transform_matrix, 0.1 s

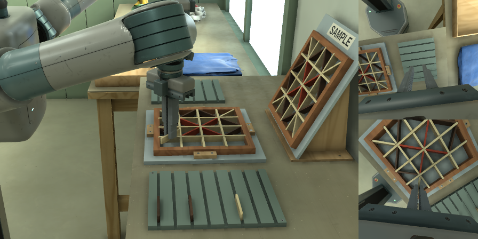R 481 -50 45, 0 0 -100, 71 -70 0, 5. L 530 371 155, 0 0 -100, 0 100 0, 30. Camera 455 -1127 602, 4 90 -43, 100 -4 0
right matrix: 0.704 0.710 -0.001 0.481 0.710 -0.704 0.001 -0.050 0.000 -0.002 -1.000 0.045; gripper: 0.005
left matrix: -1.000 0.000 0.002 0.530 0.000 1.000 -0.001 0.371 -0.002 -0.001 -1.000 0.155; gripper: 0.030

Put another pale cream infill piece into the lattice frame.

right matrix: 0.705 0.709 -0.001 0.480 0.709 -0.705 0.002 -0.048 0.001 -0.002 -1.000 0.043; gripper: 0.000
left matrix: -1.000 0.000 0.002 0.530 0.000 1.000 -0.001 0.372 -0.002 -0.001 -1.000 0.155
